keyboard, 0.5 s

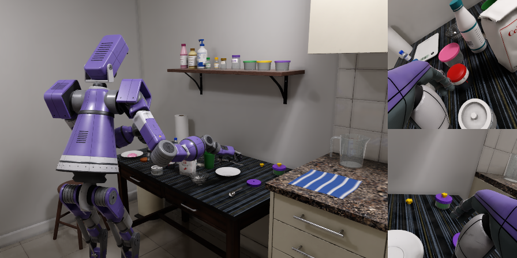R 185 581 1649, 21 88 42, 96 -27 7, 92, tips 15 -7 124, 24 100 126, 6 101 126, -10 40 66. L -258 598 1807, 0 100 0, -54 0 -84, 84, tips 15 3 124, 24 -96 125, 6 -96 125, -10 -40 66. Base. Camera 710, -1 23 97, 100 2 0

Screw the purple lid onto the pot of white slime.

R> d93 f52 s46 k17 e7 j11 x1
